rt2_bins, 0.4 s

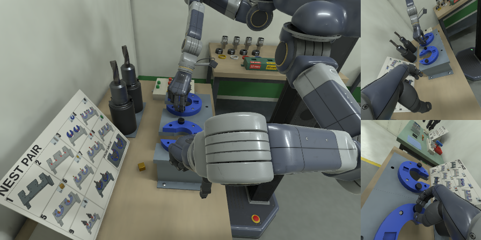R 387 67 170, 0 0 -100, 35 94 0, 22, tips 15 27 125, 24 64 126, 6 63 126, -10 40 66, -22 39 59. L 345 478 291, 0 0 -100, -34 94 0, 73, tips 14 -3 124, 24 -90 125, 6 -91 125, -10 -40 66, -21 -39 60. Base. Camera 379 738 656, 1 -77 -64, -100 -5 3

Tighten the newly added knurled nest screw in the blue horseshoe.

0 128 128 128 128 129 102 247 130 151 120 126 119 124 128 119 123 128 128 126 128 128 127 128 128 128 128 128 128 62 128 128 128 128 128 128 128 128 128 128 128 128 128 128 128 128 128 128
